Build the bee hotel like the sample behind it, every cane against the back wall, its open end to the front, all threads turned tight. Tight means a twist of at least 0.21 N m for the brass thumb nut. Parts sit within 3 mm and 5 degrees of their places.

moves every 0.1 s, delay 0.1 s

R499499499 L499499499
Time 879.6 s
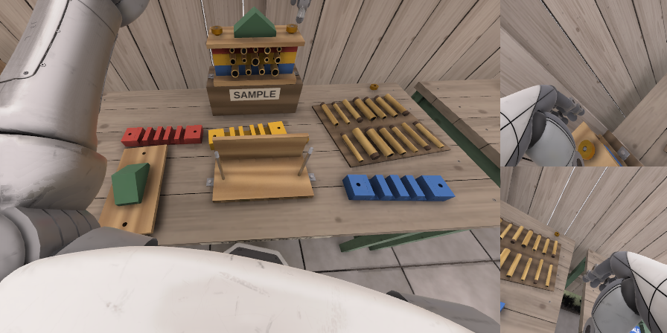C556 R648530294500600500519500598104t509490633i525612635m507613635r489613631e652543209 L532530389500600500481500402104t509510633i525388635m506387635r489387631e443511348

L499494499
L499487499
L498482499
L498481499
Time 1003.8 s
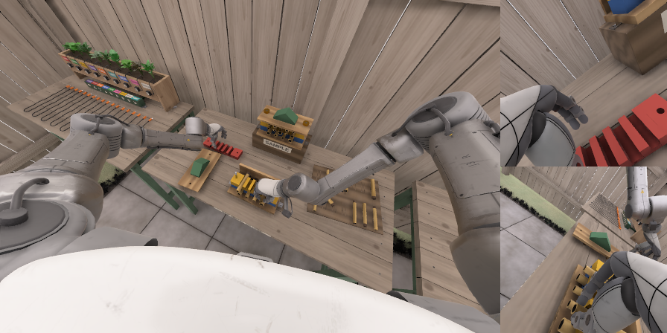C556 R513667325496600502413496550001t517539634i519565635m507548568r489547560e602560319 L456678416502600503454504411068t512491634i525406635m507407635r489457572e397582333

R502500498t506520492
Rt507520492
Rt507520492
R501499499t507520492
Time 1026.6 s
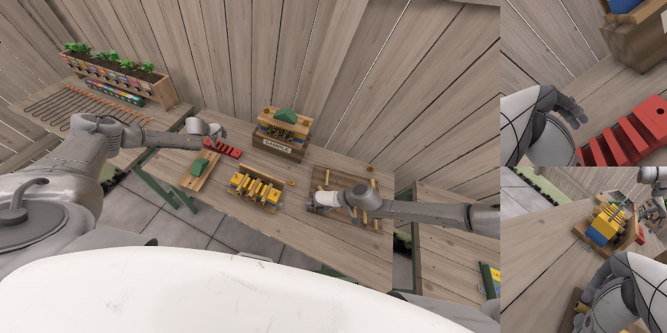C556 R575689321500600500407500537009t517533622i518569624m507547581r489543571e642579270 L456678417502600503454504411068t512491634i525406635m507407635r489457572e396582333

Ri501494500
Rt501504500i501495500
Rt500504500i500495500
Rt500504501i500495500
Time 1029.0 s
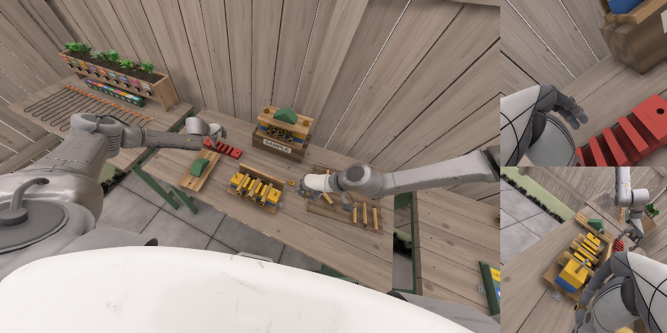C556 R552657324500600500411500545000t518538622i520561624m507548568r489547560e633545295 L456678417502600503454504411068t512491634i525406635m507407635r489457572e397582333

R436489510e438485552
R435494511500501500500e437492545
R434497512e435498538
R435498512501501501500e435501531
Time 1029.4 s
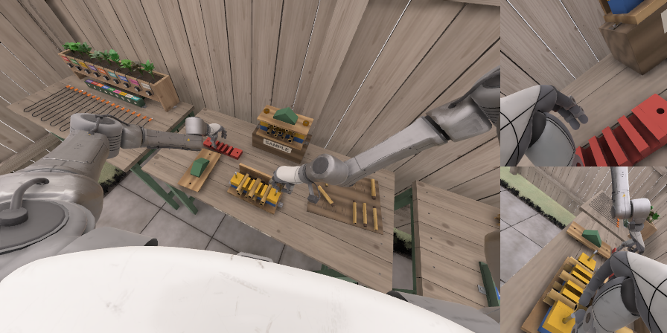C556 R526652329500600499412501548000t518538622i520561624m507548568r489547560e608538317 L456678416502600503454504411068t512491634i525406635m507407635r489457572e397582333

R435501511501501501500e436505525
R440507510e441510519
R455524507e458529512
R474540505501501501500
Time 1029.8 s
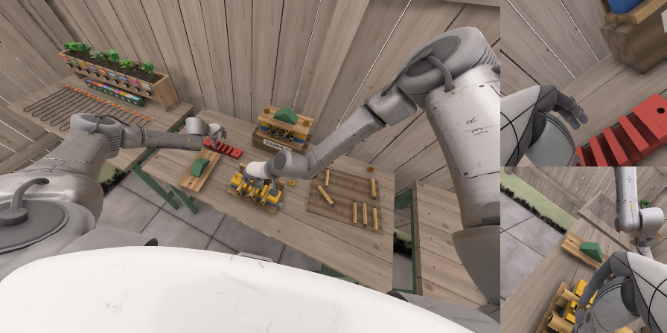C556 R500653334500600499413501549000t518538622i520561624m507548568r489547560e581539328 L456678416502600503454504411068t512491634i525406635m507407635r489457572e397582333

R490543501
R499532500
R502518499
hold
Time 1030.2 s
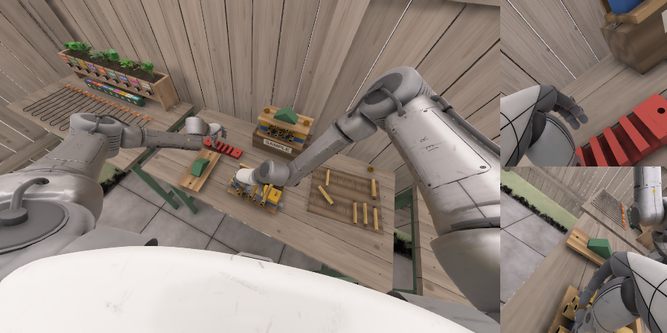C556 R493668336500600500413500549000t518538622i520561624m507548568r489547560e575555328 L457677416502600503454504411068t512491634i525406635m507407635r489457572e397582333

hold
hold
hold
hold
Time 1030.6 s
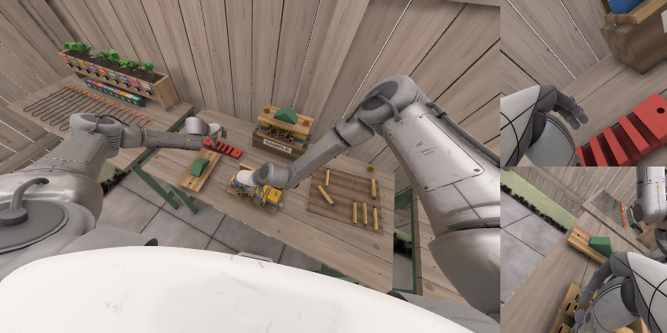C556 R493670336500600500413500549000t518538622i520561624m507548568r489547560e576557328 L456677416502600503454504411068t512491634i525406635m507407635r489457572e397582333

R502499499
R503499498
hold
hold
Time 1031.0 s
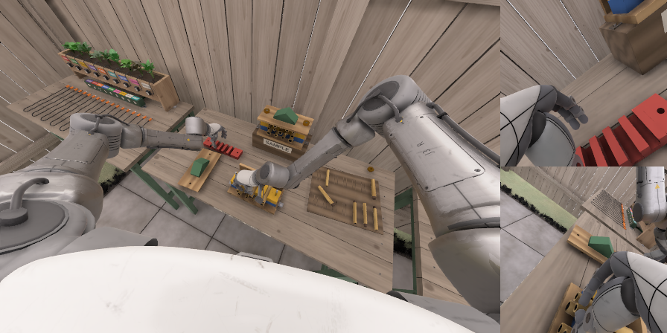C556 R493670336500600500413500549000t518538622i520561624m507548568r489547560e576557328 L457677416502600503454504411068t512491634i525406635m507407635r489457572e397582333

hold
R500500500497503501500
R500501501494506502500
R500503502493507503500
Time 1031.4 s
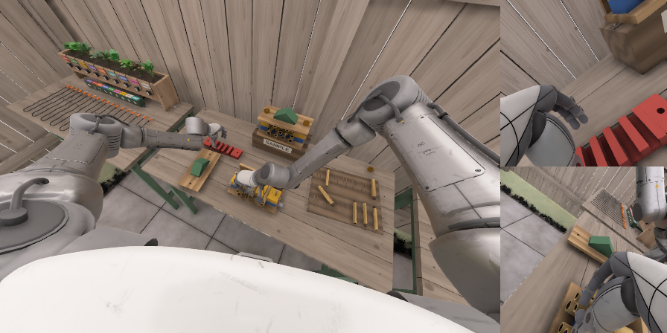C556 R493670336499600498414500551000t518538622i520561624m507548568r489547560e577557328 L457677416502600503454504411068t512491634i525406635m507407635r489457572e397582333

R501506502493507503500
R503507504
R504507505t501507497i500493497m500501500
R503504503t500503499i500498499m500501500
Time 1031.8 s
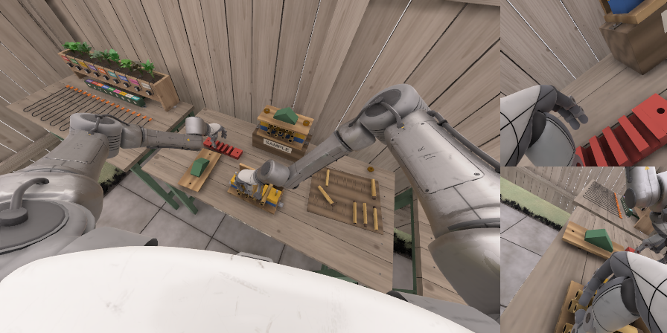C556 R493672337495599490418502558000t518539622i520561624m507548568r489547560e579561327 L457677416502600503454504411068t512491634i525406635m507407635r489457572e397582333

Rt500499500i500501500m500499500
Rm500499500
Rt500499500i500502500
Rt500499500i500502500
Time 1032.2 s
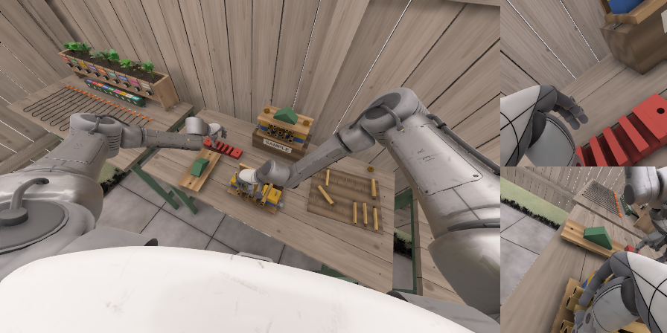C556 R494674338495599490419502558001t518538622i520561624m507548568r489547560e580563327 L456677416502600503454504411068t512491634i525406635m507407635r489457572e397582333

Rt499497500i500503500
Ri499505500m500499505r500498504
Rm500499506r500499506
Rm500500506r500499506
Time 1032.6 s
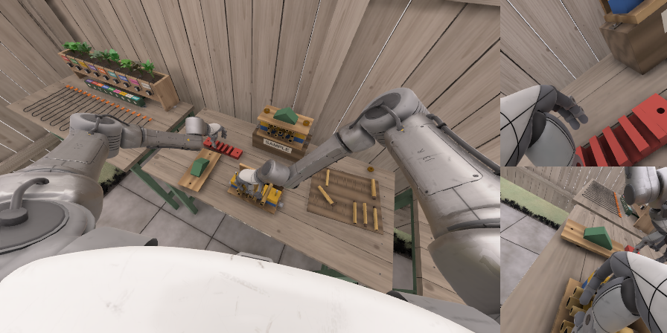C556 R494674338495599490418502558005t517535622i519565624m507547569r489546561e580563327 L456677416502600503454504411068t512491634i525406635m507407635r489457572e397582333

Rm500500507r500499506
Rm500500506r500498505
hold
hold
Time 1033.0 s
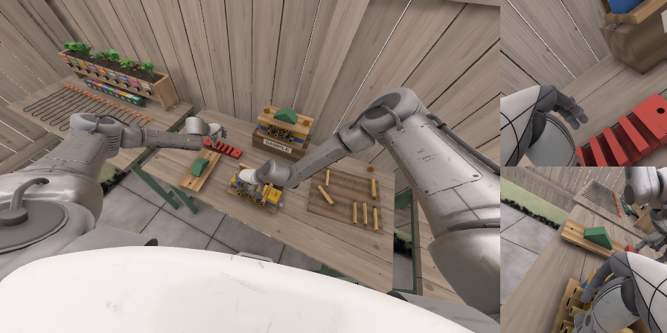C556 R494674338495599490418502558006t517534622i519567624m507546578r489544569e580563327 L457677416502600503454504411068t512491634i525406635m507407635r489457572e397582333

Rm500501501r500500501
hold
R499499499
hold
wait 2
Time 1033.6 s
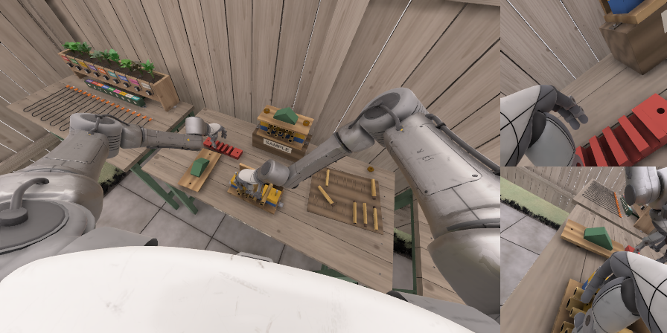C556 R493674338495599490418502558007t517534622i519567624m507547580r489543571e579563327 L456677416502600503454504411068t512491634i525406635m507407635r489457572e397582333

R501489498e498490502
R501478497e500479503
R500464495e501466504
R504456492e504457503
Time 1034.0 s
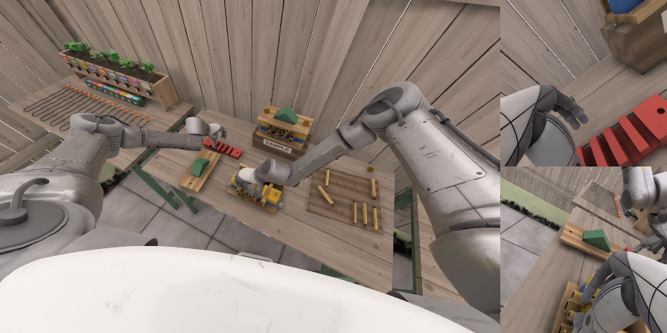C556 R493670338495599490418502558007t517534622i519567624m507547580r489543571e579558327 L457678416502600503454504411068t512491634i525406635m507407635r489457572e397582333

R523461492500499500500e520461498
R544474494e541474489
R559486497500498500500e556489481
R564495497501498500500e559497476
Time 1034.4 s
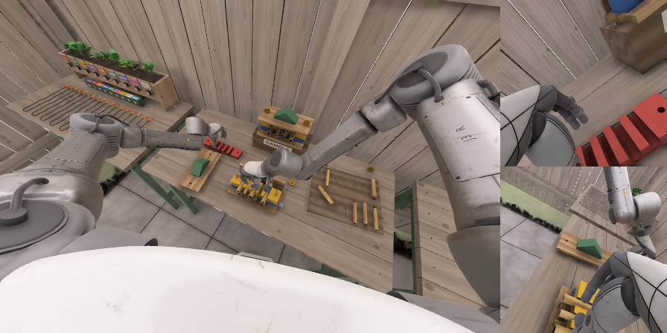C556 R502655335496599491418502557007t517534622i519567624m507547580r489543571e588543326 L457678416502600503454504411068t512491634i525406635m507407635r489457572e398582333

R564499498501498500500
R563500498500497499500t500499500
R562499500500497499500
R562501501501498499500
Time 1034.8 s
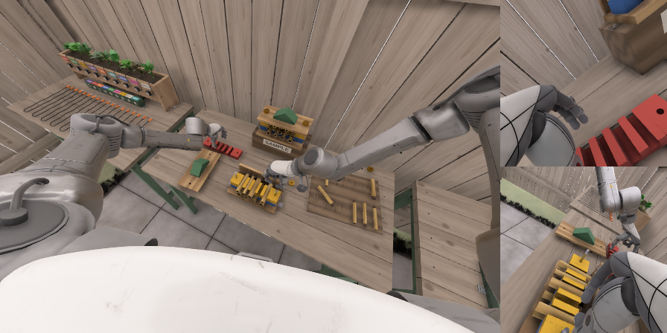C556 R527653335496600492416501555007t517534622i519567624m507547580r489543571e611542314 L456678416502600503454504411068t512491634i525406635m507407635r489457572e396582333

R562504504501497499500
R562508508501496499500
R560511512502496499500
R559514515502496499500
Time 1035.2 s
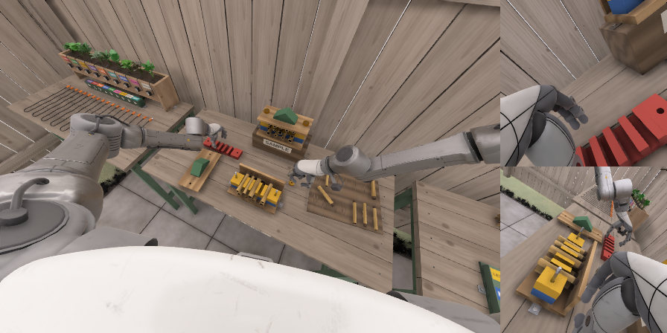C556 R553655337497600494414501551008t517534622i519567624m507547580r489543571e631546298 L456678416502600503454504411068t512491634i525406635m507407635r489457572e397582333

R556517518502495499500
R554520520502494499500
R553521522503494499500
R551523522503495499500
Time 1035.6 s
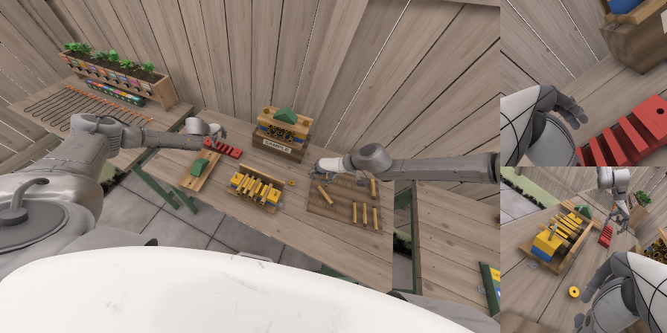C556 R577662345499600496410501544008t517534622i519567624m507547580r489543571e639556285 L456678416502600503454504411068t512491634i525406635m507407635r489457572e396582333

R542529518503496499500
R531535513502497499500
R517533507502498499500
R506526503
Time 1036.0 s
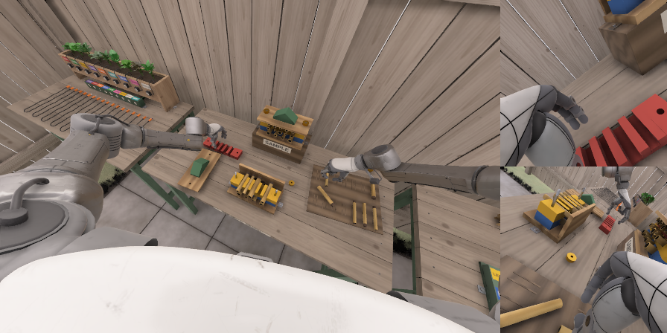C556 R595674353499600499408499538008t517534622i519567624m507547580r489543571e638569283 L456678416502600503454504411068t512491634i525406635m507407635r489457572e396582333

R500514500
R498504499
hold
hold
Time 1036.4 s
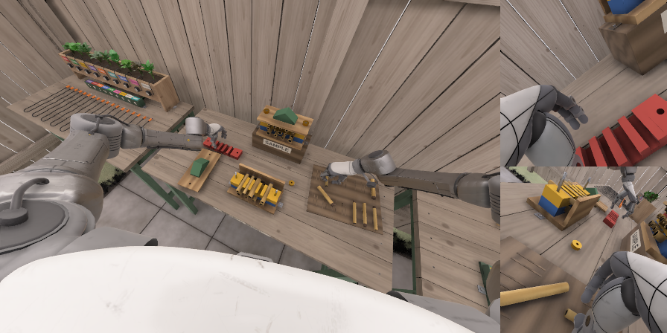C556 R597682354499600500407499537008t517534622i519567624m507547580r489543571e636576283 L456678416502600503454504411068t512491634i525406635m507407635r489457572e396582333

hold
hold
R499499499
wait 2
R499506499
R500514498
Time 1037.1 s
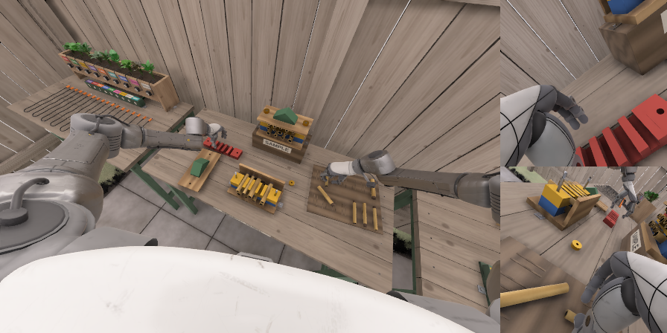C556 R597682354500600500407500537008t517534622i519567624m507547580r489543571e636576283 L456678416502600503454504411068t512491634i525406635m507407635r489457572e396582333

R500518498499499500500
R500517498
R500510499
hold
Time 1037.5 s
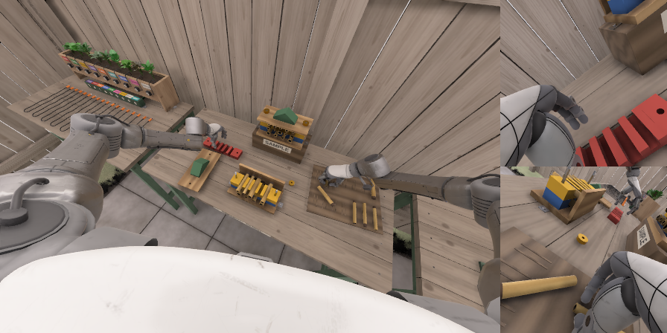C556 R597689354500600499407500537008t517534622i519567624m507547580r489543571e633581284 L456678416502600503454504411068t512491634i525406635m507407635r489457572e396582333

R500499498
Rt500502500i500498500
Rt501505500i500495500
Ri500495500
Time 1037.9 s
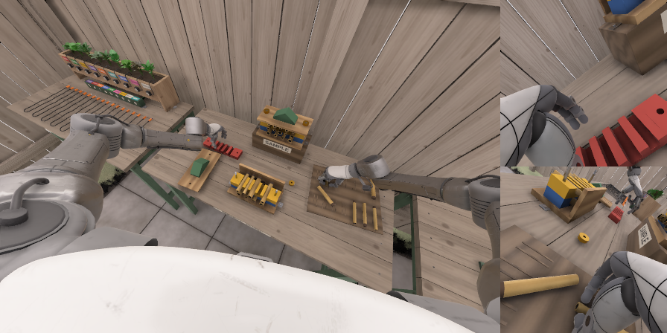C556 R597689353500600499407500537007t517534622i519567624m507547580r489543571e633582284 L456678416502600503454504411068t512491634i525406635m507407635r489457572e396582333

Rt501505500i501495500
R499499499t501505500i501495500
Rt500501500i500499500
Rt500504498i500496497m500500499r500500499
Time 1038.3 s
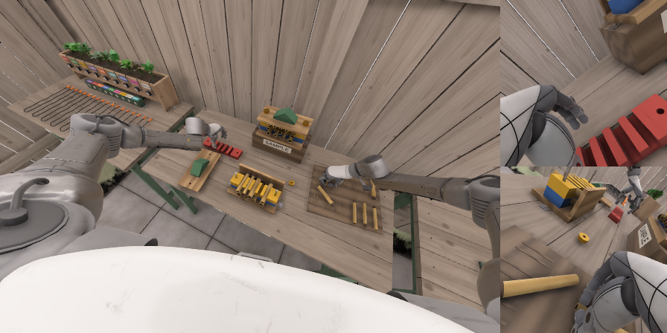C556 R597689353500600499407500537000t518539623i519562625m507547580r489543571e633582284 L456678416502600503454504411068t512491634i525406635m507407635r489457572e396582333

Rt501507497i501493496m500500496r500500497
Rt501510496i502490495
Rt501510497i502491496m500500497r500500497
Rt501510497m500500497r500500497
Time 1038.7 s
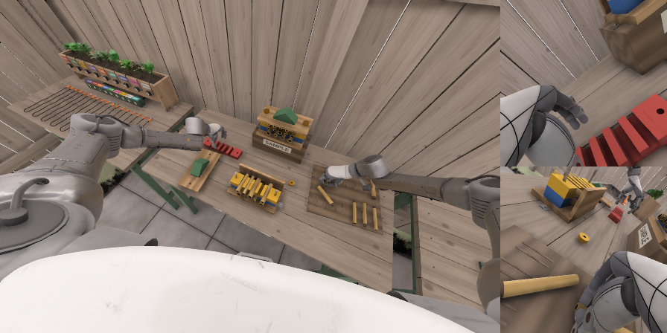C556 R597689353500600499407500537000t518539622i519561623m507547576r489544569e633582284 L456678416502600503454504411068t512491634i525406635m507407635r489457572e396582333

Rt501510497m500500497r500500497
Rt501510496m500500497r500500497
R500497499t501510496m500500497r500501497
R500489499
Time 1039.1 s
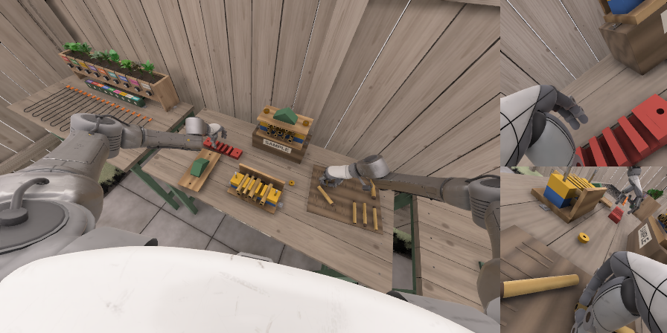C556 R597689353500600499407500537000t518539622i520561624m507547573r489544565e633582284 L456678416502600503454504411068t512491634i525406635m507407635r489457572e396582333

R498477498t501510496m500500497r500501497
R491464494501501500500
R482456489500502500500t501510496m500501497r500501498
R468458480500502500500
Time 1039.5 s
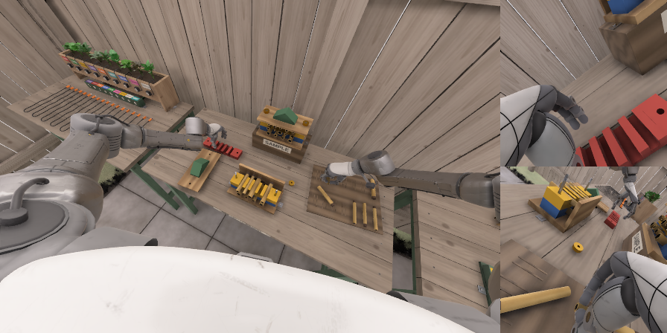C556 R594679352500600500407500538000t518539622i520561624m507548570r489545562e636575283 L456678416502600503454504411068t512491634i525406635m507407635r489457572e396582333

R457465473500503500500
R450470470500503501500t501510496r500501499
R449472470499503501500
R448473471499503501500
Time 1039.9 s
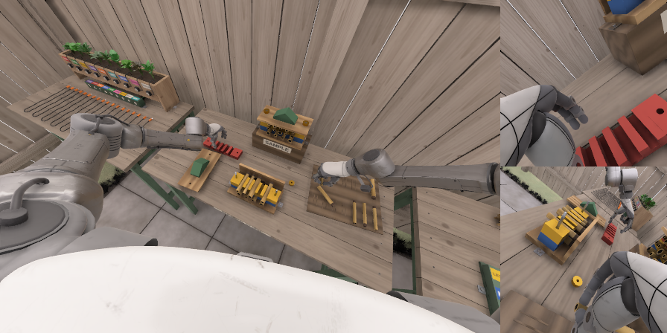C556 R577665342500600501409500542000t518539622i520561624m507549568r489546561e641560282 L456678416502600503454504411068t512491634i525406635m507407635r489457572e396582333

R446474473499503501500
R443478476499503501500
R441481480499503500500
R439486485500502500500
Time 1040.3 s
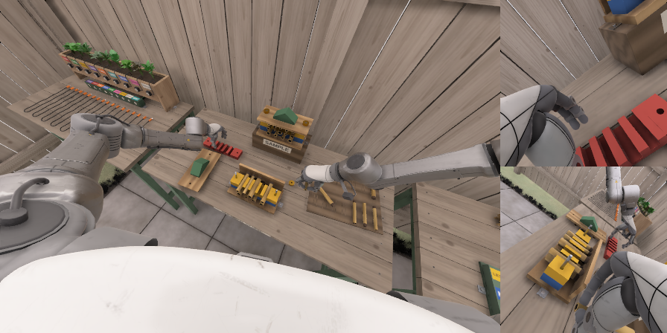C556 R554655331500600500411500546000t518539622i520561624m507549568r489546560e635546292 L456678417502600503454504411068t512491634i525406635m507407635r489457572e396582333

R437490490500501500500e450487548
R436494495500501500500e443493547
R436497499500501500500e439497543
R437501500500501500500e439504536
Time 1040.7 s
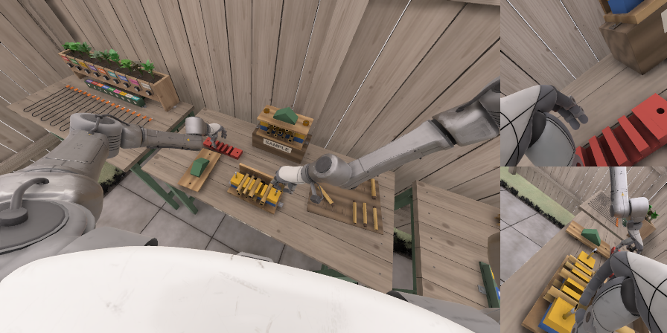C556 R528652328500600500412500548000t518539622i520561624m507549568r489546560e615539312 L456678416502600503454504411068t512491634i525406635m507407635r489457572e397582333

R441509500500501501500e443512529
R458526499501501501500
R476540499
R492540499
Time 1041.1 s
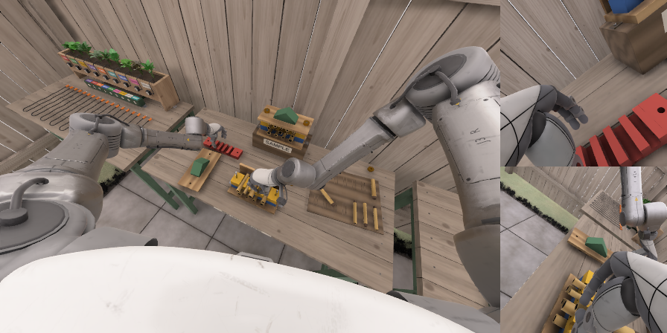C556 R508659329500600499413501549000t518540622i520561624m507549568r489546560e592544325 L457677416502600503454504411068t512491634i525406635m507407635r489457572e397581333

R500531499
R502517499
hold
hold
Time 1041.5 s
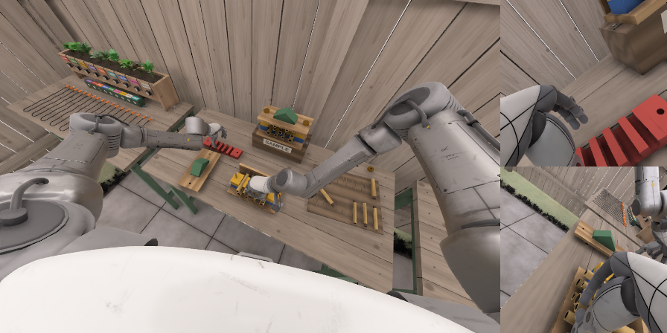C556 R506670329500600500413500549000t518539622i520561624m507549568r489546560e590558324 L456677416502600503454504411068t512491634i525406635m507407635r489457572e396581333

hold
hold
hold
R502499499
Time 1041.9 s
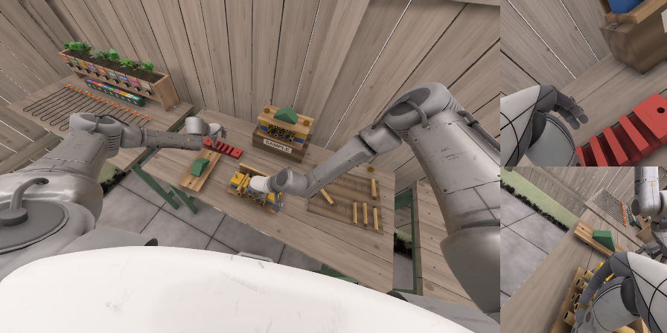C556 R506670329500600500413500549000t518539622i520561624m507549568r489546560e590558324 L456677416502600503454504411068t512491634i525406635m507407635r489457572e397581333

R503499498e500498500
hold
hold
hold
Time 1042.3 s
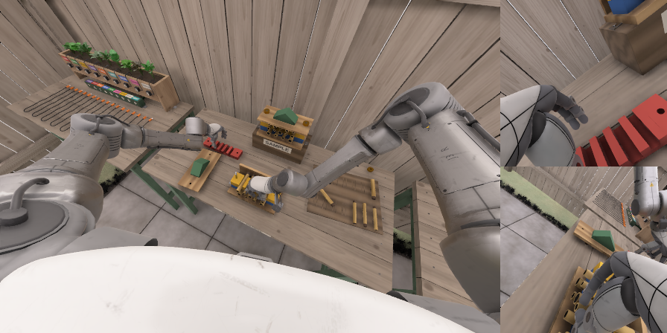C556 R506670329500600500413500549000t518539622i520561624m507549568r489546560e590558324 L456678416502600503454504411068t512491634i525406635m507407635r489457572e397582333

hold
R501503499498502501500
R502506500496504502500
R504508502497504501500
R504507505t502508497i501494497
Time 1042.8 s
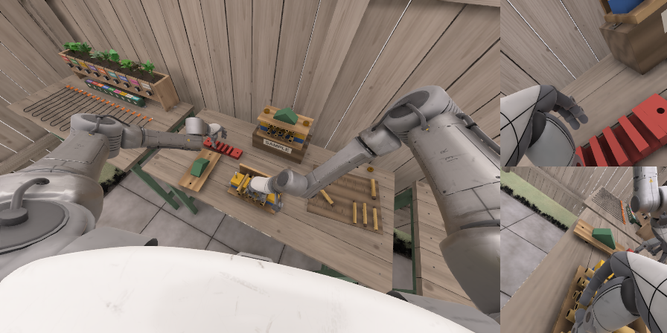C556 R507672329498600497414500552000t518539622i520561624m507549568r489546560e592560323 L456678416502600503454504411068t512491634i525406635m507407635r489457572e397582333

R503505503t501503499i500498499
Rt500499500i500501500
hold
Rt500499500i500501500
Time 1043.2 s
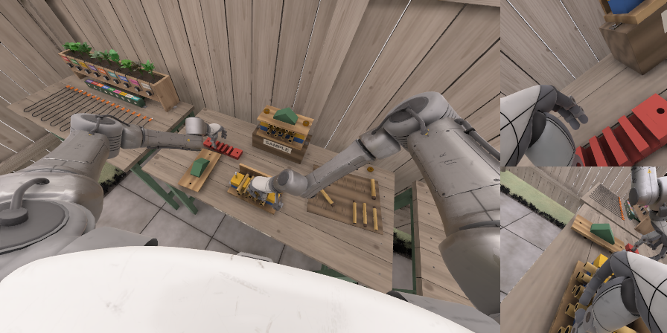C556 R508674330498600496415501553000t518539622i520562624m507549568r489546560e592562323 L456678416502600503454504411068t512491634i525406635m507407635r489457572e397582333

Rt500497500i500503500m500499502r500499502
Rt499496500i499505500m500499506r500499505
Ri499504500m500498508r500497507
Rm500499508r500498507
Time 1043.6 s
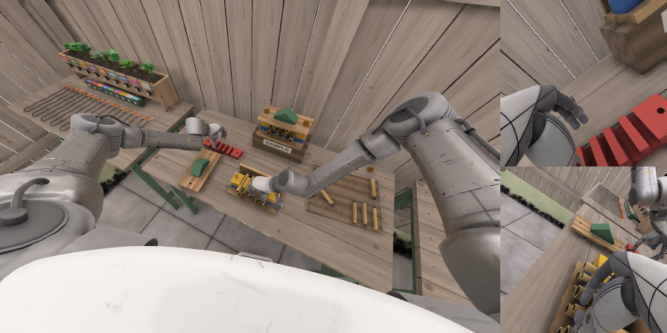C556 R508674330498600496415501553003t517537622i519565624m507548570r489545562e592562323 L456678416502600503454504411068t512491634i525406635m507407635r489457572e397582333

Rt500499500m499500506r500499506
Rr500500504
hold
Rm500500501
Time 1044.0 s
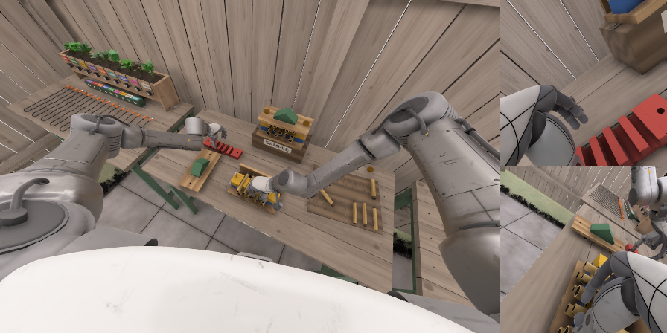C556 R508674330498600496415501553006t517535622i519567624m507547579r489544570e592562323 L456678416502600503454504411068t512491634i525406635m507407635r489457572e397582333

Rm500500501
hold
hold
hold
R500499499
R499499499
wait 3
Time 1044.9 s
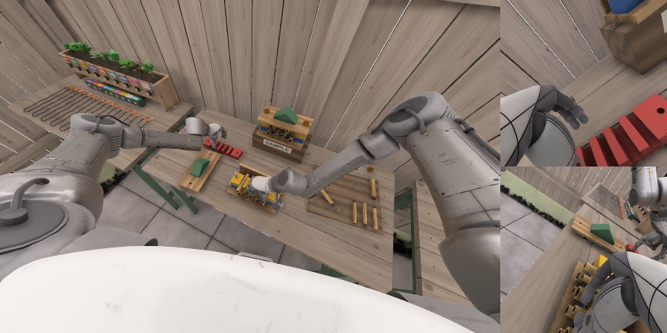C556 R507674330498600496415501553006t517535622i519567624m506547580r489544571e592562323 L456678416502600503454504411068t512491634i525406635m507407635r489457572e397582333

R501488498 L501504497
R501476497 L502511496
R501462495e501465504 L502516496
R504455492e505456502 L502517497
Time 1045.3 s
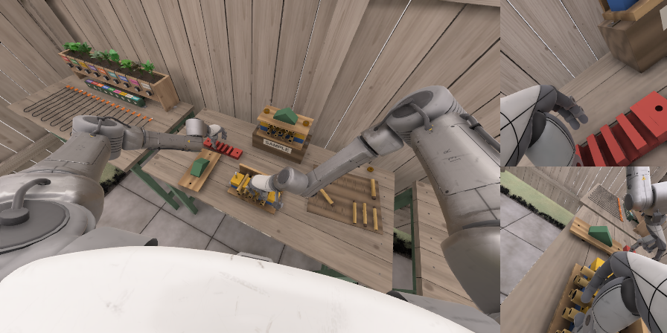C556 R507669330498600496415501553006t517535622i519567624m506547580r489544571e592558323 L456680416502600503454504411068t512491634i525406635m507407635r489457572e397584332

R522461494500499500500e521461494 L501516498
R542476498500498500500e541476482 L501514497t500499500i500501500m500502500
R555489501500498500500e553490473 L502507498t501496500i500505500m500505500
R559496502500498500500t500499500e555496468 Lt501496500m500505500
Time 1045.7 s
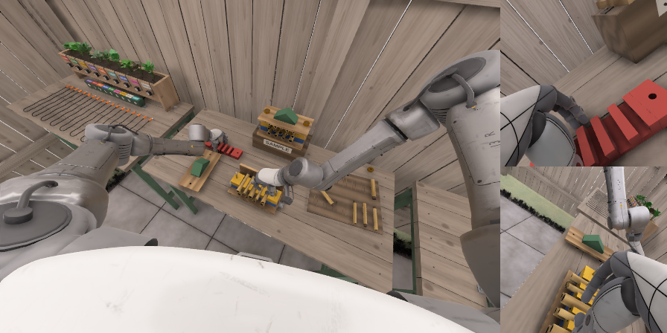C556 R516654329499600497415500552006t517535622i519567624m506547580r489544571e601543321 L457687415502600503454504411068t512491634i525406635m507407635r489457572e401589331

R559499502500498500500e550501465 L501499499t501496500i500505500m500505500
R558501501500498500500 Lt501496500i500505500m500505500
R556502498500498500500 Lt500501500i500505500m500505500
R557504495500498499500i499500500 Li500505500m500505500
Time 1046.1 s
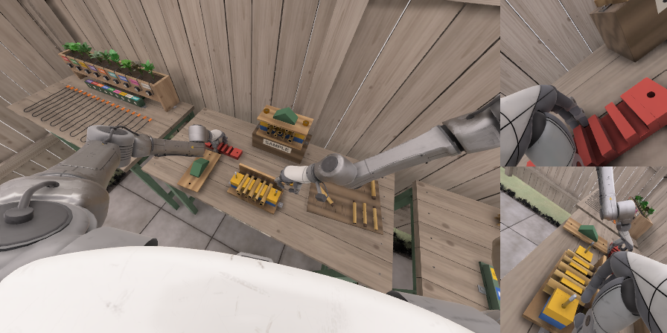C556 R539654330498600497413500550007t517534622i519567624m506547580r489544571e622542306 L457688415502600503454504411058t512487634i525412635m507413635r489457572e401590331

R556506491500498499500 Lt500499500i501500500m500501500
R555509488501497500500 Lt501487499i500503500m500503499r500500498
R554511484501497500500 Lt502476497i499508499m500507498r500500497
R554512482500497499500 Lt502472495i499512498m500511497r500500497
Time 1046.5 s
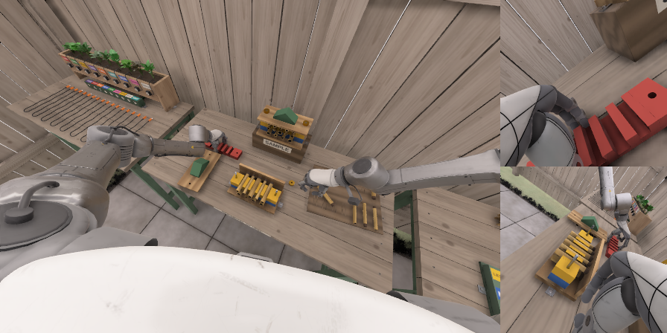C556 R562656327499600498411500547007t517534622i518568624m507547580r489544571e640547285 L457688416502600503454504411055t512487634i526415636m507415636r489457571e401590331

R552513481500498499500 Lt502475496i499513498m500513497r500500497
R551514480501497500500 Lt502474495i499515497m499515496r500500497
R550514479501497500500 Lt502474495r500500497
R551514479 Lt502473495i499514498r500500497
